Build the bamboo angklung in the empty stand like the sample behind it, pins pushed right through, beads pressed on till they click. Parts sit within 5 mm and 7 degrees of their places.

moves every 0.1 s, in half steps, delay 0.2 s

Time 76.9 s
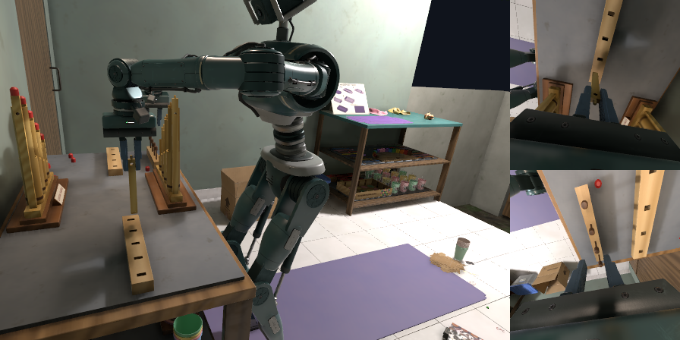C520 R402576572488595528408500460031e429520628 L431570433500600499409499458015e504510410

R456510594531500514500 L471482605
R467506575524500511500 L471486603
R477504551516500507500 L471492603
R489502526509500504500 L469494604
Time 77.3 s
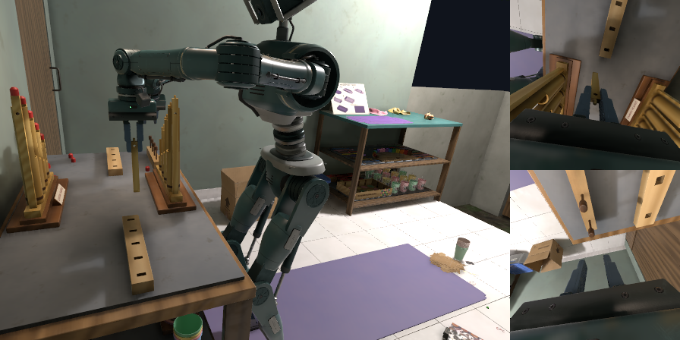C520 R393578593479584549408501460031e433520634 L425566455500600499409499458015e492508418

L469496604
R500500500 L469496604
L469496604
L469496604
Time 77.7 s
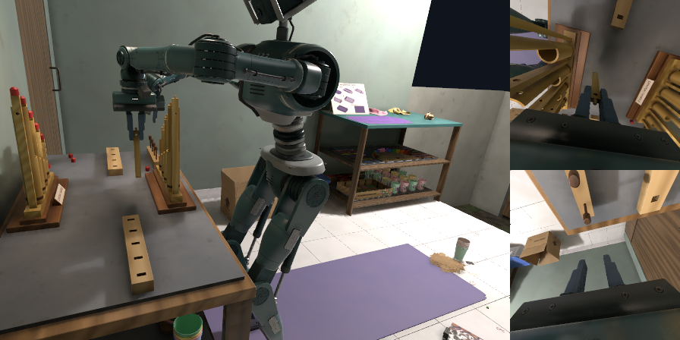C520 R391578598477581554408501460031e435520635 L419565478500600499409500458015e480507430

L471498605
L479500607
L493504604
L520512597
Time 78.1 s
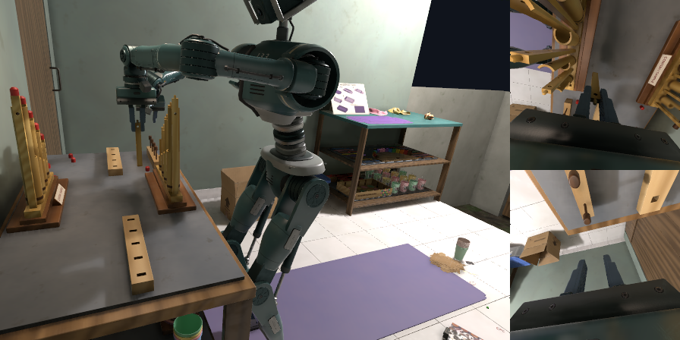C520 R391578598477581554408501460031e435520635 L412564500500600499409500458015e469507447

L543520585
L549522566
L543518546
L530516516
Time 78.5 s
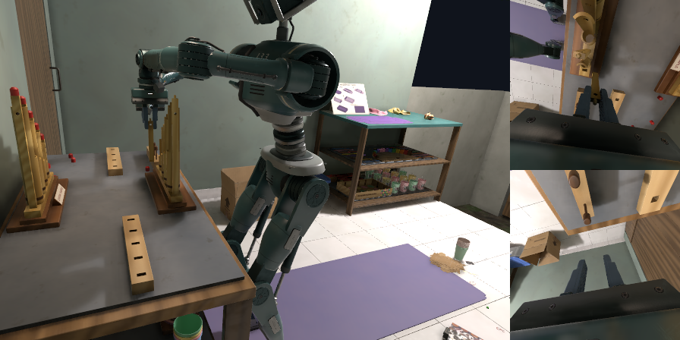C520 R391578598477581554408501460031e435520635 L418567520499600499409499458015e464508461

L520514494
L509508489
hold
hold
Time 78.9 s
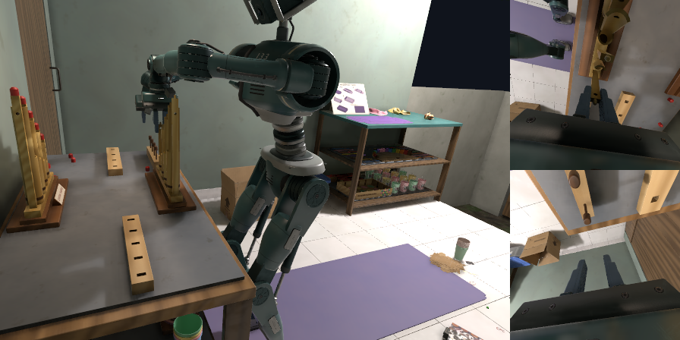C520 R391578598477581554408501460031e435520635 L424571523499600499409499458015e464510460

hold
L501502498
L501504498500498500500
L500506500
L500508500
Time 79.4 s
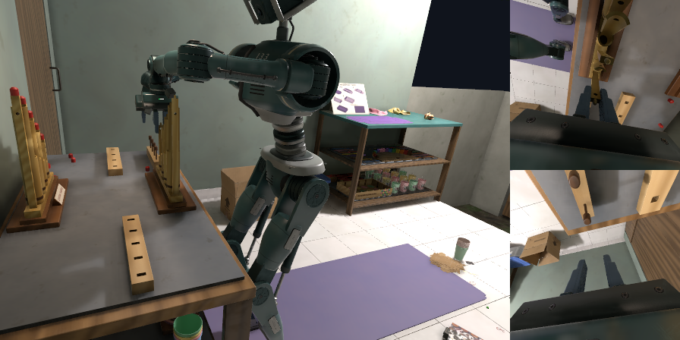C520 R391578598477581554408501460031e435520635 L424571523500600499409499458015e464510460

L500510500
L500510500
L498510499
L500510500
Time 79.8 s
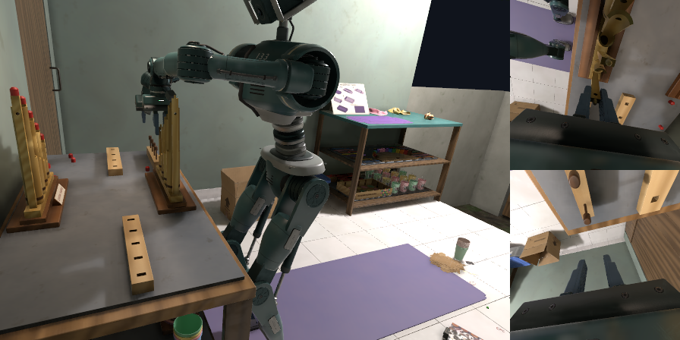C520 R391578598477581554408501460031e435520635 L424573523500600499409499457015e464511460

L500510500
L500510500
L500510500
L500512500
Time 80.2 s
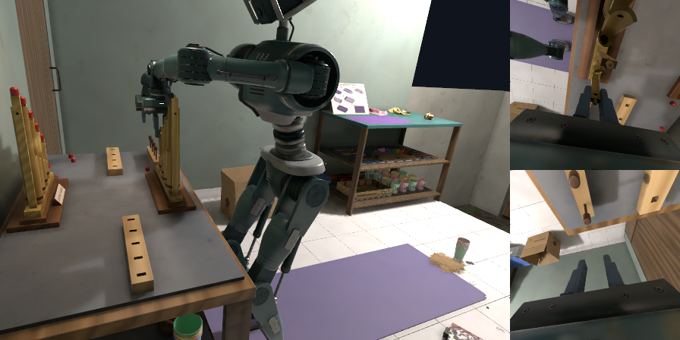C520 R391578598477581554408501460031e435520635 L424575522499600499409499457015e464512460

L500512500
L500510500
L500510500
L500510500500498500500
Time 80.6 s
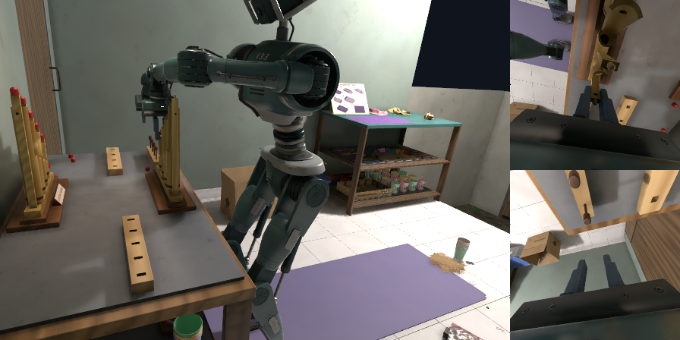C520 R391578598477581554408501460031e435520635 L424577522500600499409499458015e464513460

L500510500
L500510500
L500510500
hold
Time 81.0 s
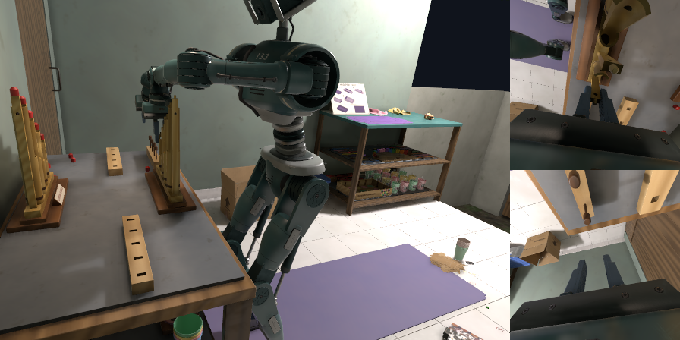C520 R391578598477581554408501460031e435520635 L424580522500600499410499457015e464514460

hold
L500502500500500500516
hold
hold
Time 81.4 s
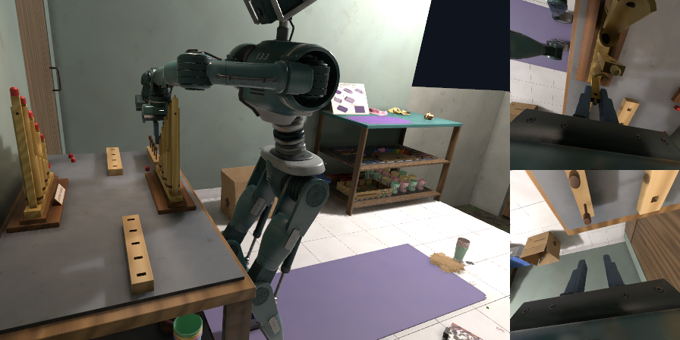C520 R391578598477581554408501460031e435520635 L424580522499600499410499457015e464515460

hold
hold
hold
hold
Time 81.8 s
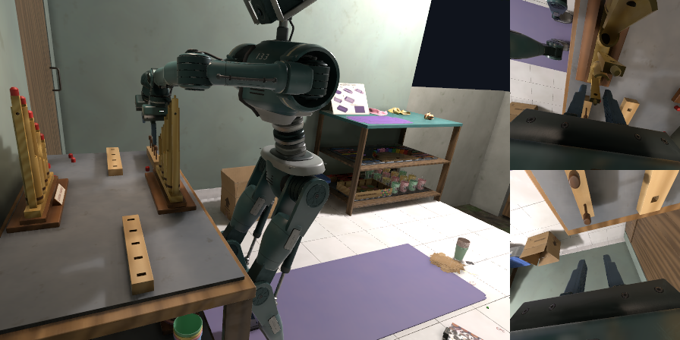C520 R391578598477581554408501460031e435520635 L423581522499600499410499457031e464515460

hold
L500496500
L500478500
R501502498 L503454499
R506508487 L511434496
R511516474 L525426494
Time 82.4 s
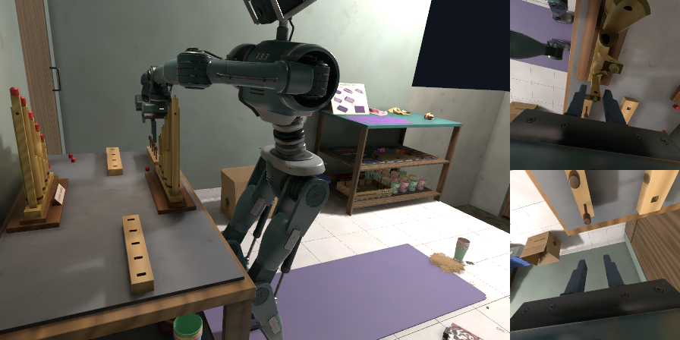C520 R391578598477581554408501460031e435520635 L424578522500600499410499457031e464514460

R515524465 L545422487e515452467
R516532463 L563426478e523448453
R511532474 L569436458501500498500
R505528489 L568446441
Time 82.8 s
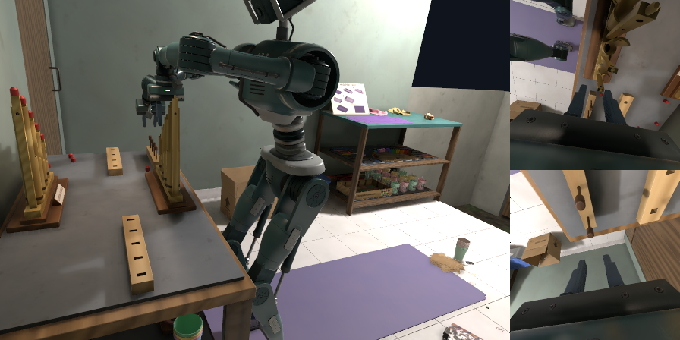C520 R393582593477581554408501460031e432521632 L431562521499600499410499457031e466505456

R501516498 L563452427
L562458420
L559462417
L556466413
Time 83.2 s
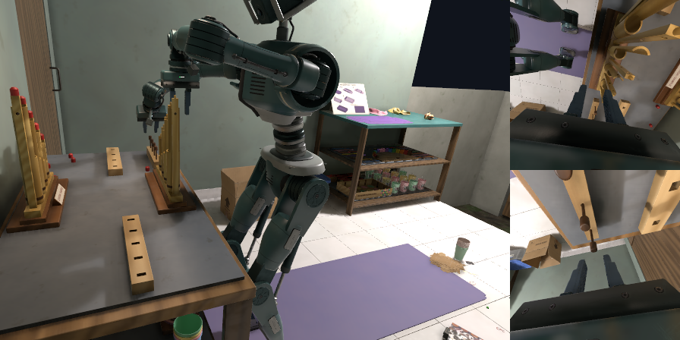C520 R394587590477581554408500460031e430524629 L445550508499600500410500457031e474498441

L553470410
L552474407
L550474406
L549474406e594502437
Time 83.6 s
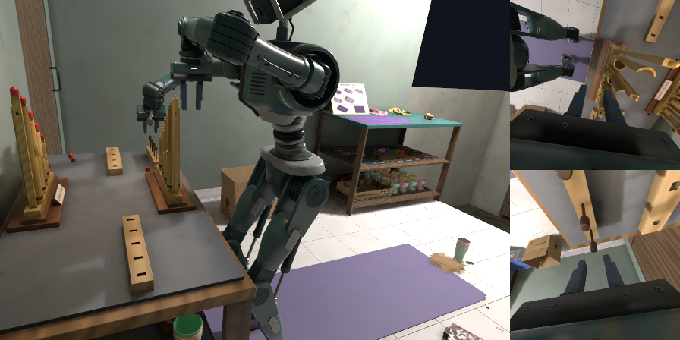C520 R394587590477581554408500460031e431524629 L457543489499600500410500457031e488496424

L549476406500500500500e602504443
L549476406
L550476406
L548474407
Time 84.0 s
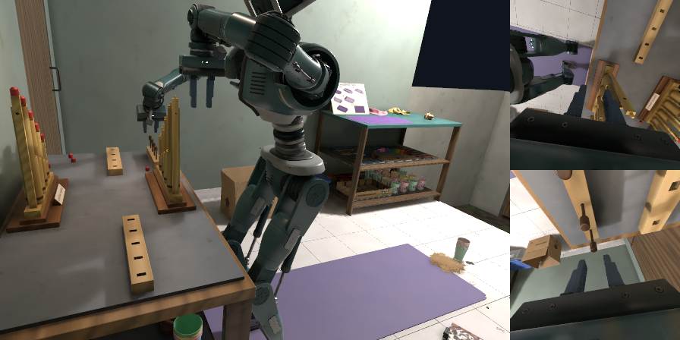C520 R394587590477581554408500460031e431524629 L467537469499600501410499457031e508496410

L548474407
L548474407
L546476411
L543478418
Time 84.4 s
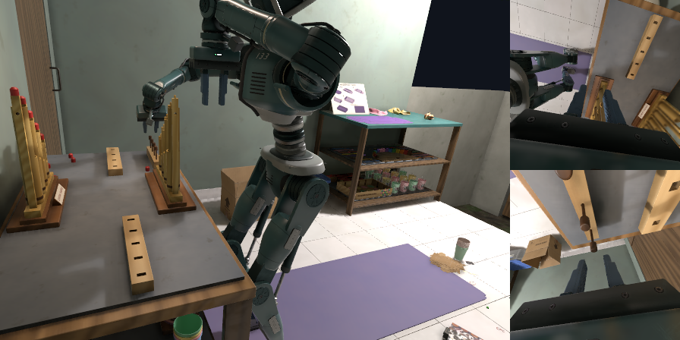C520 R394587590477581554408500460031e431524629 L478532449499600501410500457031e530501403

L533482436
L522488455
L511494476
hold
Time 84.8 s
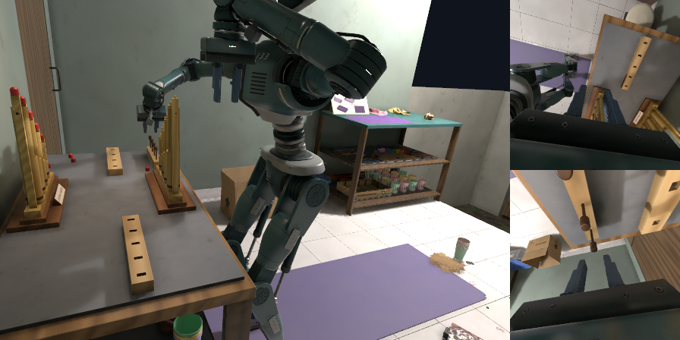C520 R394587590477581554408500460031e431524629 L486528434499600501410500457031e546505402

hold
hold
R499514497
R497528497
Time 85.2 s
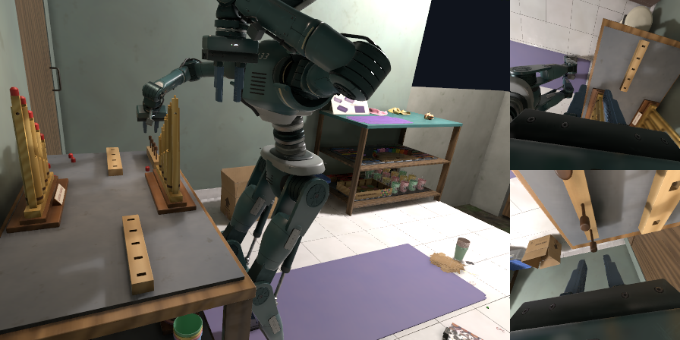C520 R394587590477581554408500460031e431524629 L487527432500600501410500457031e548506402

R497532497
R499526497499500502500
R500514500
hold
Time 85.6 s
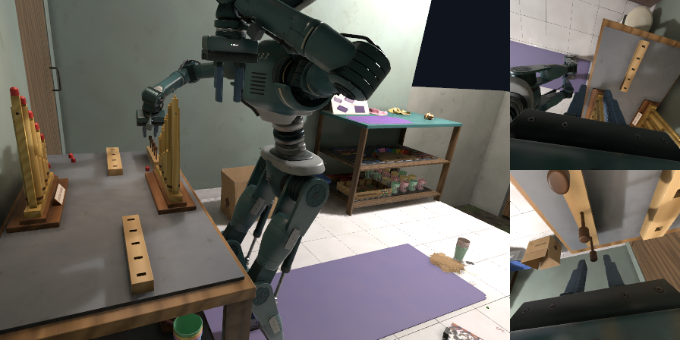C520 R394592590477581554408500460031e430526628 L487527432500600500410500457031e548506402

hold
R500500500500500500469
hold
hold
hold
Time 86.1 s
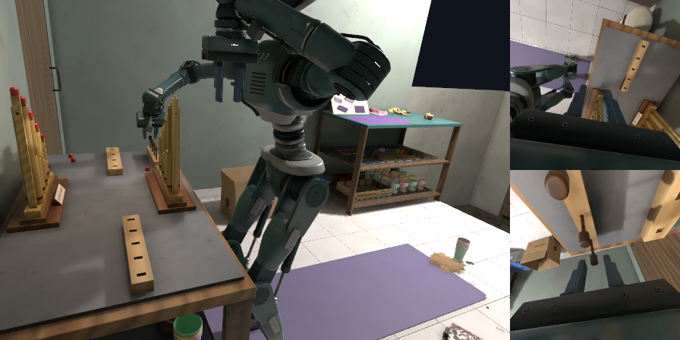C520 R394593590476581554408500460029e430526628 L487527432500600500410500457031e548506402

hold
hold
R498496499
R498476499
R498452499
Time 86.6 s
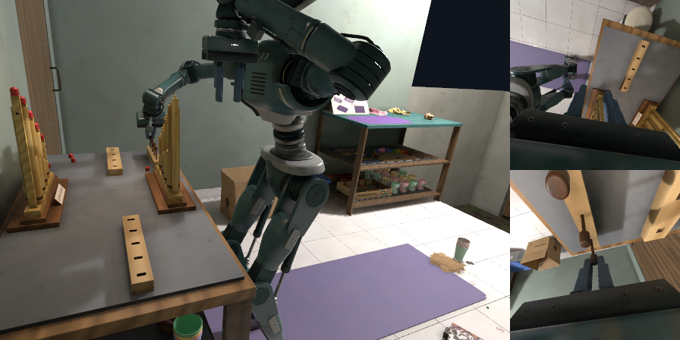C520 R394593590476581554408500460011e430526628 L487527432500600500410500457031e548506402

R500444500
R501448498
R502454495493500497500
R509456489485500493500
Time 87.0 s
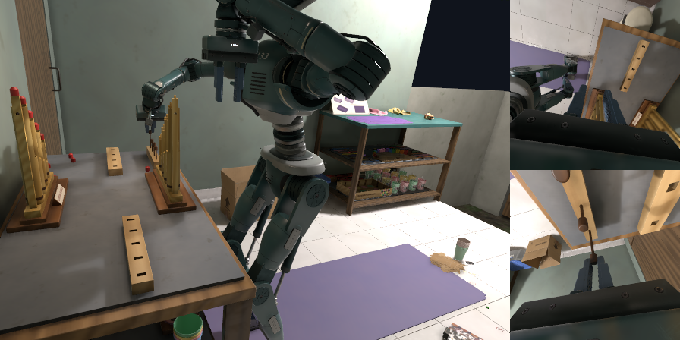C520 R394585590476581554408500460011e430524629 L487527432500600500410500457031e548506402

R514444482476500489500
R520430476471498487500
R523422469470500484500
R525426463470500484500
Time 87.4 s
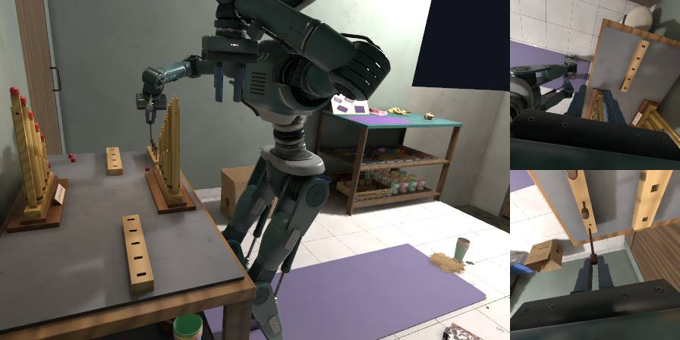C520 R395575587480587545408499460011e432520632 L487527432500600500410500457031e548506402

R522442461473500488500e504478506
R522454461474500489500
R527456453472500485500
R533450440468500484500
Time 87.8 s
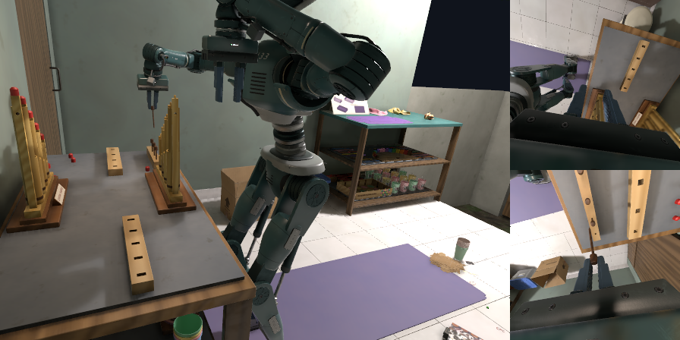C520 R400560580489596524409500460011e435515635 L487527432500600500410500457031e548505402

R537446431465500485500
R539446428463500484500
R540452426463500484500
R538460425463500484500
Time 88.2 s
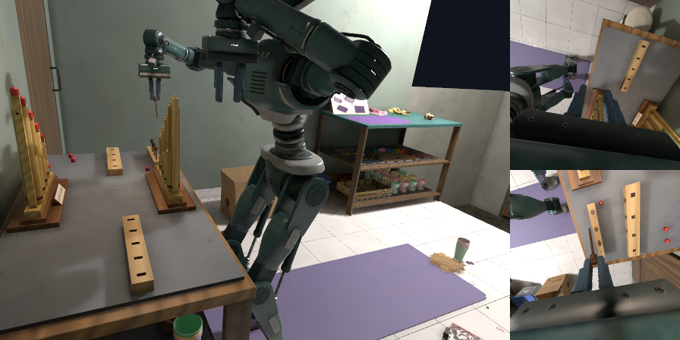C520 R407549567499600502409500460011e434513634 L487527432500600500410500457031e548505402

R537470422464500482500e492496488
R536478420464500482500 Le499498502
R535486417463500484500
R533494416463500484500
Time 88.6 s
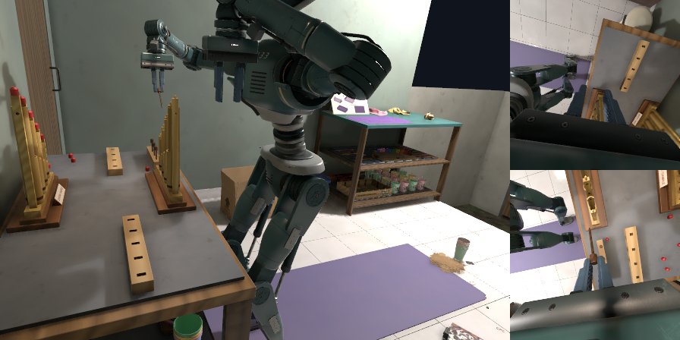C520 R415541551511596475409500460011e432512632 L487527432500600500410500457031e548505402

R532506414465500485500 L500500500
R531514411465500485500
R531520411463500484500
R529522415463500484500
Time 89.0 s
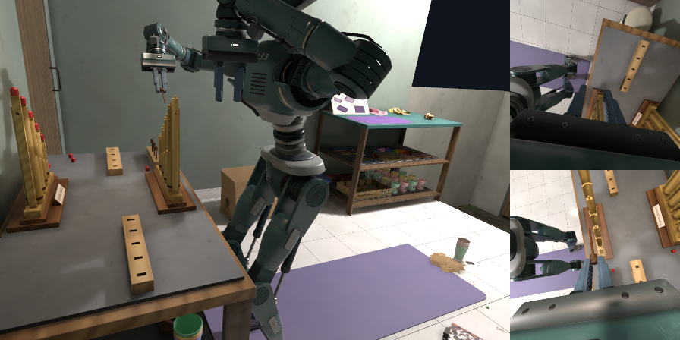C520 R422539533522585452409500459011e429515629 L487527432500600500410500457031e548505403

R527522420467500485500
R522520431471502487500
R514514449480502491500
R509508469487500494500
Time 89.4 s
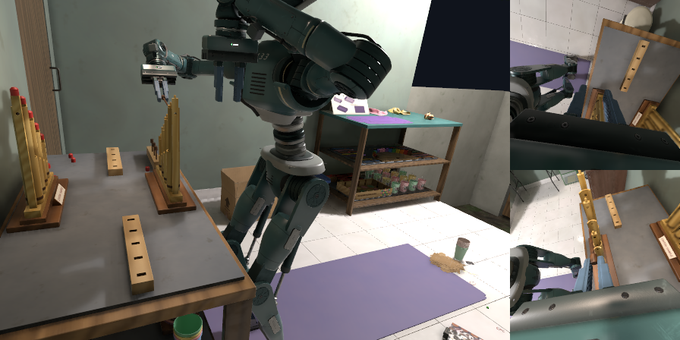C520 R428544514531567432409500459011e427523623 L487527432500600500410500457031e548505403

R510504474
R513502471e488496482
R509502480
R505500494
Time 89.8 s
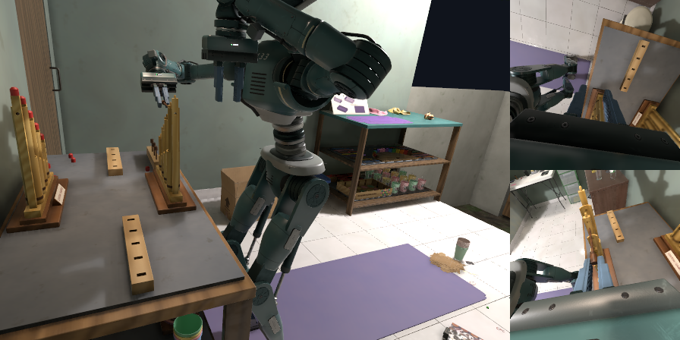C520 R431546506534557425409501459011e425527620 L487527432500600500410500457031e548505403

hold
hold
hold
R501500498
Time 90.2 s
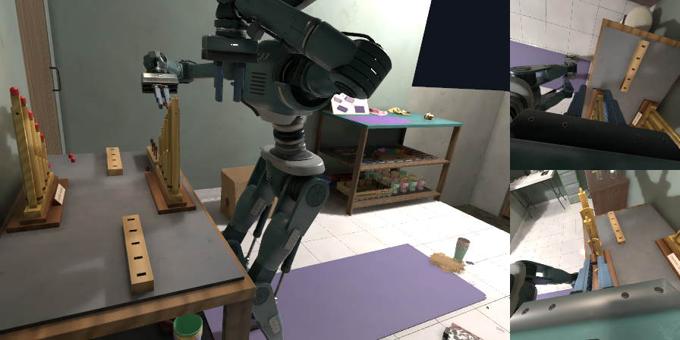C520 R432546503534558425409501459011e424526618 L487527432500600500410500457031e548505403

R502502496
R503502493
R504500491
R505500489
R507500490
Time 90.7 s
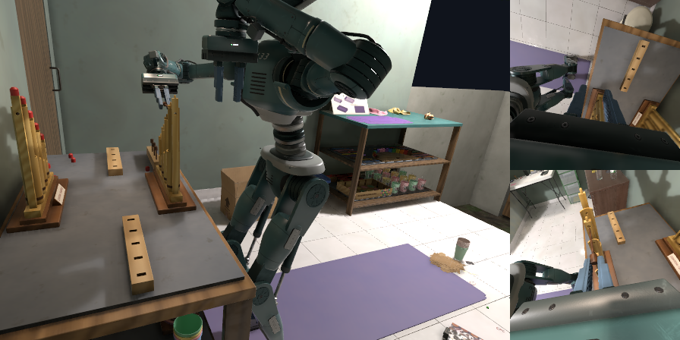C520 R433546502533558426409500459011e424526617 L487527432500600500410500457031e548505403

R505500489
R504500491
R504500491
R507500490498500499500
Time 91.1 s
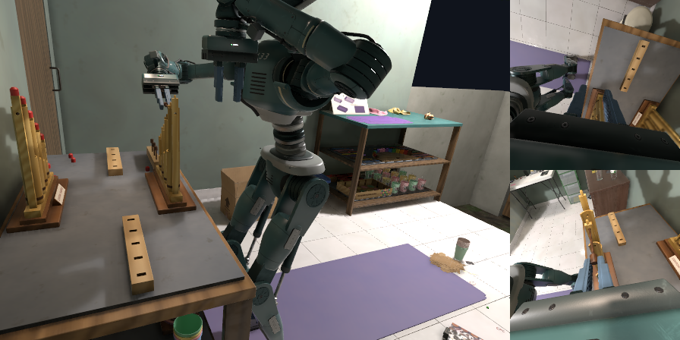C520 R434546500533558426409500459011e423527615 L487527432500600500410500457031e548505403

R507500490
R504502491
R504500491
R505500489
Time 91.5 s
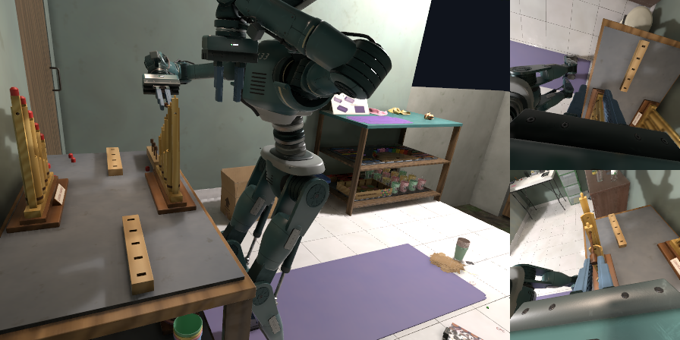C520 R435546498534557425409500459011e422527613 L487527432500600500410500457031e548505403

R505500489
R505500489
R504500491
R504500491
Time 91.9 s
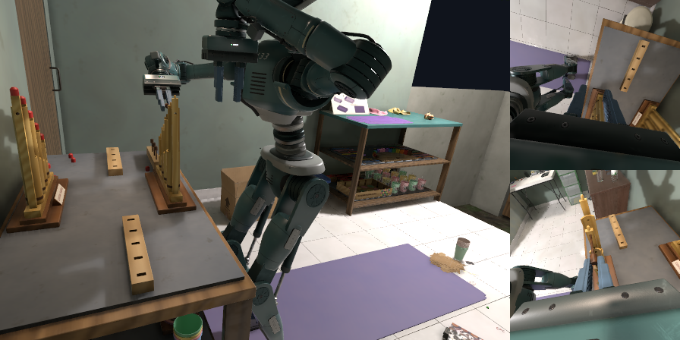C520 R436547496534557425409500459011e421527611 L487527432500600500410500457031e548505403

R505500489498500499500
R505500489
R505500489
R504500491
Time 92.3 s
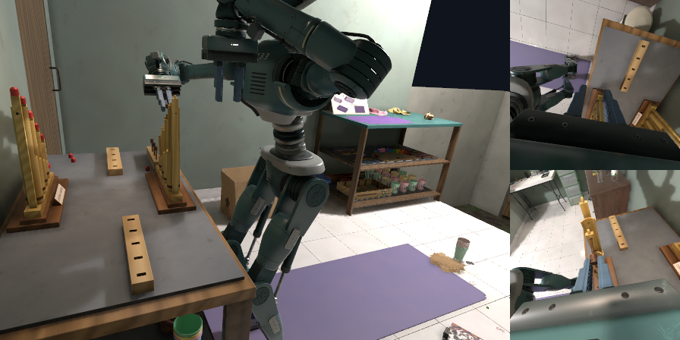C520 R437547494534557425409500459011e420527609 L487527432500600500410500457031e548505403

R504500491
R505500489
R505500489
R505500489
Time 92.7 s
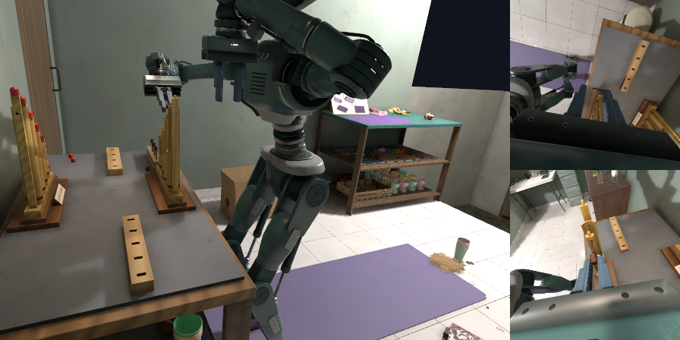C520 R438547491534556425409500459011e420527607 L487527432500600500410500457031e548505403

R504500491
R504500491
R505500489
R505500489
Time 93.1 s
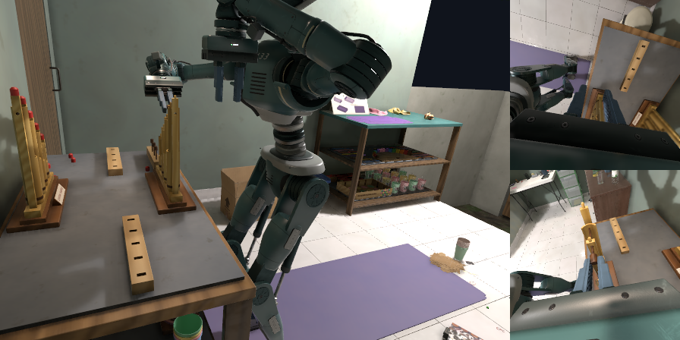C520 R439547489534556425409500459011e419527605 L487527432500600500410500457031e548505403

R504500491
R504500491
R507500490
R507500490
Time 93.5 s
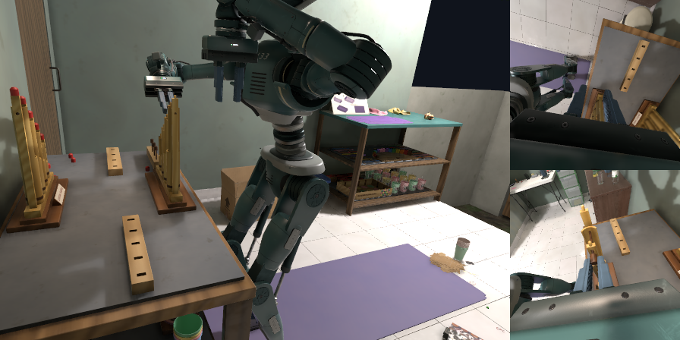C520 R440547487534556425409500459011e418527603 L487527432500600500410500457031e548505403

hold
hold
hold
R500500500500500500517
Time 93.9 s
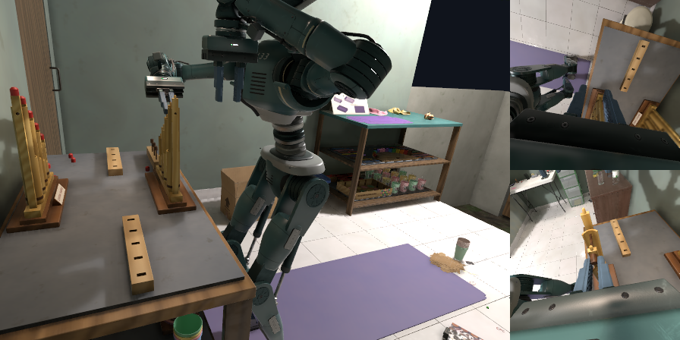C520 R441547485534556425409500459011e418527601 L487527432500600500410500457031e548505403

hold
hold
hold
hold
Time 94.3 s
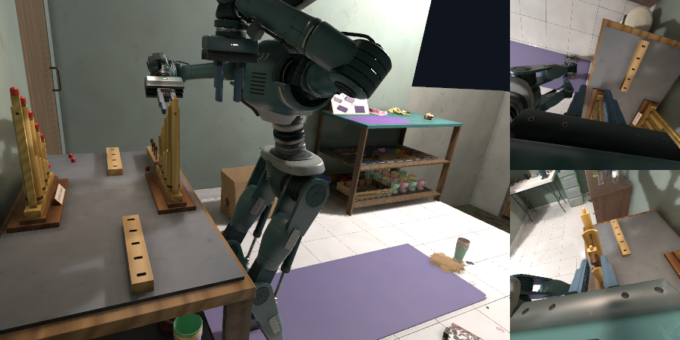C520 R441547485534556425409500459026e418527601 L487527432500600500410500457031e548505403

hold
R497496507
R490488522
R486488531502500501503
R487492529505500502500
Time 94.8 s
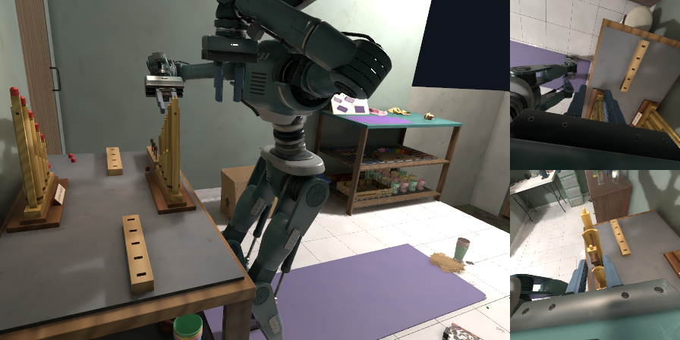C520 R440546486534556425409500459028e418527601 L487527432500600500410500457031e548505403

R484498530513500506500
R477502542520500509500
R469504560527500512500
R464504571531500514500
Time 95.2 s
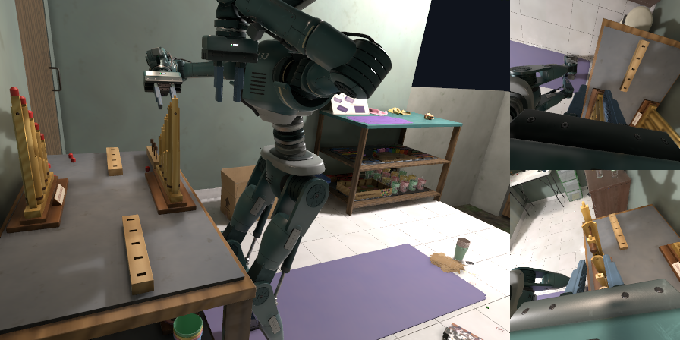C520 R437545493532562428409500459031e419525606 L487527432500600500410500457031e548505403

R463504573533500515500
R463506573535500515500e505460522
R464510571535500515500
R465516570531500514500
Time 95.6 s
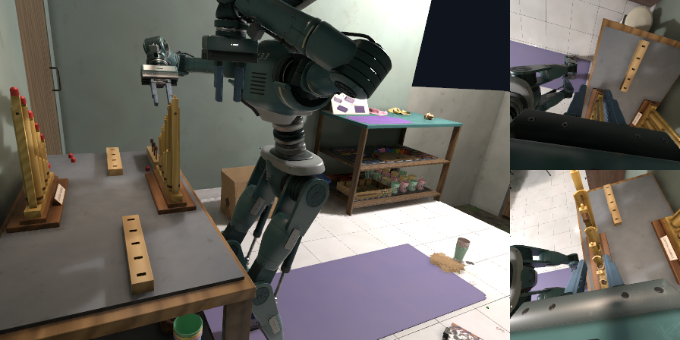C520 R429545508525579444408500460031e420518612 L487527432500600500410500457031e548505403

R465524568531498514500
R464532571533498515500
R466536572532500516500
R466540572530500516500
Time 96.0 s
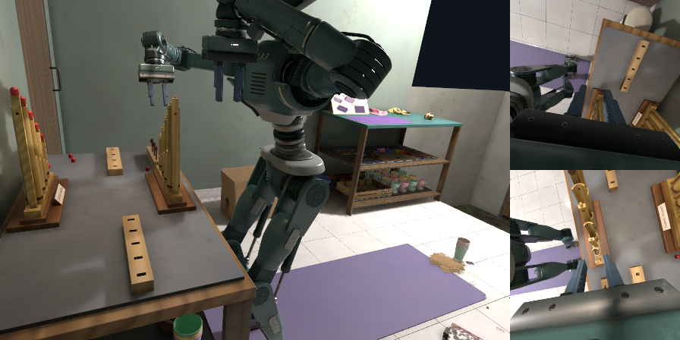C520 R422549524516592465409500460031e422513616 L487527432500600500410500457031e548505403

R472538564527500512500
R478532549524500511500
R480530544526500511500
R477536551531500514500
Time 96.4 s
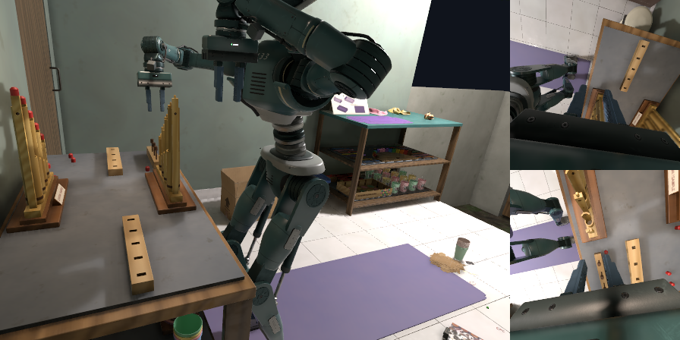C520 R415557538506599485408500460031e424512619 L487527432500600500410500457031e548505403

R476544559533500515500e500498500
R474548563533500515500e501502503
R472548564533500515500e501504503
R473548565535500515500
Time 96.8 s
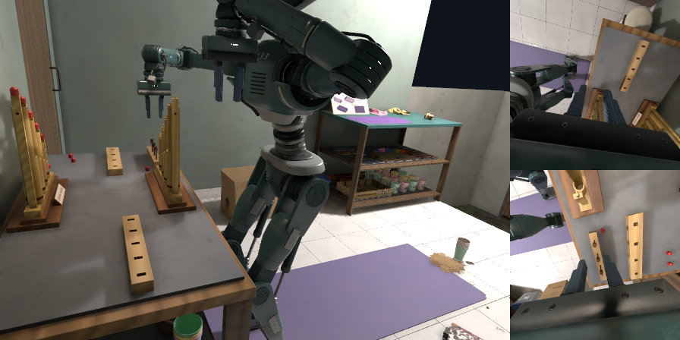C520 R411565550497600507409500460031e424512619 L487527432500600500410500457031e548505403

R473546567535500515500
R473546565533500515500
R474544563532500516500
R474542558530500516500
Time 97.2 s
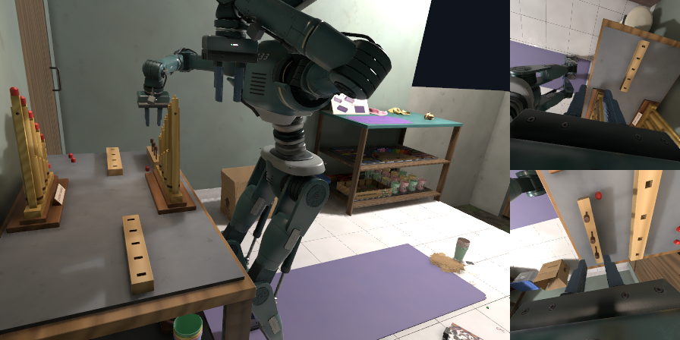C520 R405575564486594532409500460031e424514620 L487527432500600500410500457031e548505403

R478534549527500512500
R485522533520500509500
R494518519513500506500
R495522511
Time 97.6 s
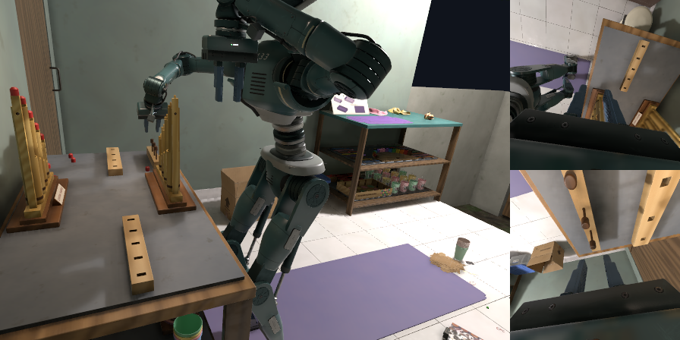C520 R400583575477583551409500460031e424517619 L487527432500600500410500457031e548505403

R498520505
hold
hold
R500500500
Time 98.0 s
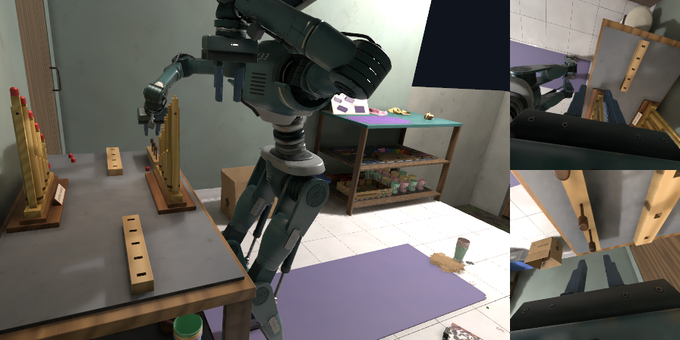C520 R399587578476581554409500460031e423519618 L487527432500600500410500457031e548505403

hold
R500508500
R501522498
R501530498
R499528497498502499500
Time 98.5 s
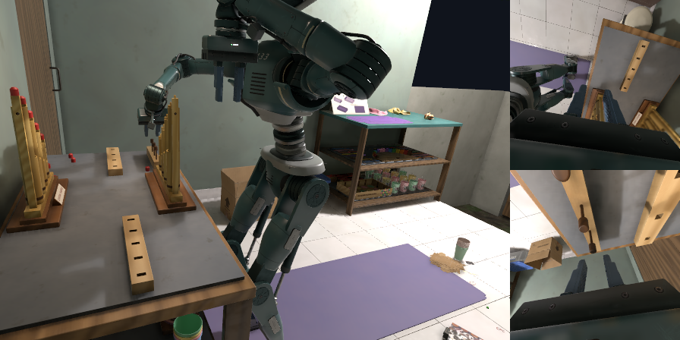C520 R399589578476581554409500460031e423520618 L487527432500600500410500457031e548505403

R498520499
R500510500
hold
hold
